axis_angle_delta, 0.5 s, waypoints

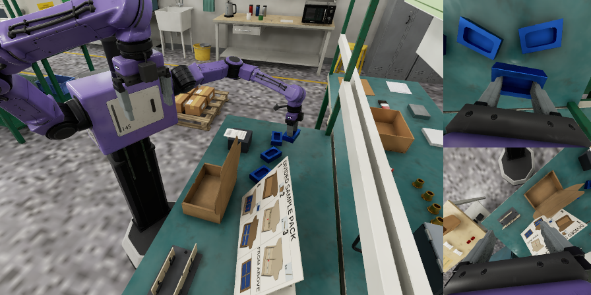R 416 -74 543, 0 0 -100, 0 100 0, 94. L 428 653 120, 12 2 -99, -22 97 0, 59. Base. Camera 902 -282 820, -57 52 -63, 68 73 0

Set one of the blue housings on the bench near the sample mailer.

right position: 0.0 -0.3 0.0; rotation: 0.79 -0.61 -0.03 0.2
left position: 0.0 -0.2 0.3; rotation: 0.61 -0.72 0.32 0.2; gripper: 6.9
base: -7.4 -0.6 9.6
